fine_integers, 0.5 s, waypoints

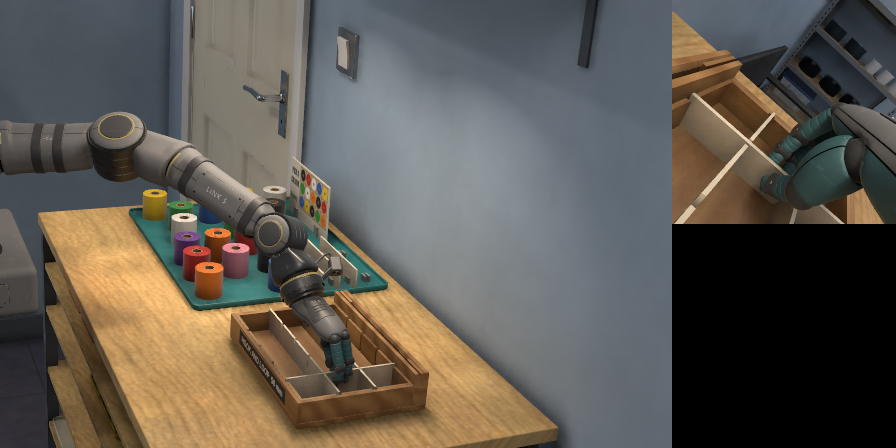R 535 -456 43, 16 -14 -98, 5 -99 15, 5, tips 13 31 104, 19 49 105, 3 48 105. Base. Camera -74 -1741 803, 39 85 -35, 92 -39 7
53517,-45610,4266,29864,925,2276,504,1332,3101,10399,1898,4900,10512,350,4830,10511,0,0,0

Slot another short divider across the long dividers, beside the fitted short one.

53715,-45208,6801,29867,1192,2206,1397,1227,2604,10399,1846,5202,10513,350,5272,10510,3,6,0
